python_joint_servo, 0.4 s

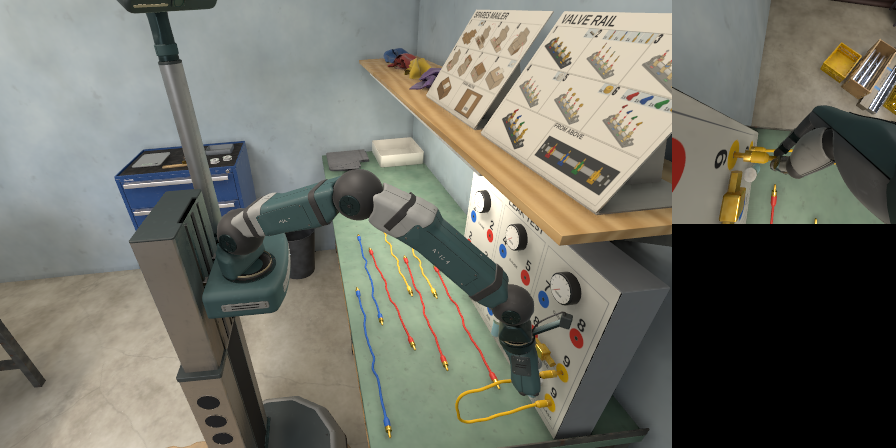R joints 28 58 69 36 96, 691 -293 185, 53 40 -75, -29 -74 -60, 0, tips 13 35 125, 17 51 126, 6 45 62. Torso joints 780. Base. Camera 264 -769 909, 3 86 -52, 100 -7 -6
arm.servo_j([0.480, 1.019, 1.209, 0.631, 1.680])
arm.gripper.move(0.000)
arm.move_thumb(0.013, 0.035, 0.125)
arm.move_index(0.017, 0.051, 0.126)
arm.move_middle(0.006, 0.045, 0.062)
torso.move(0.780)
base.move(0.000, 0.000, 0.000)

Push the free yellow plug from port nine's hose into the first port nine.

arm.servo_j([0.473, 1.055, 1.128, 0.676, 1.687])
arm.move_thumb(0.018, 0.058, 0.116)
arm.move_index(0.021, 0.029, 0.116)
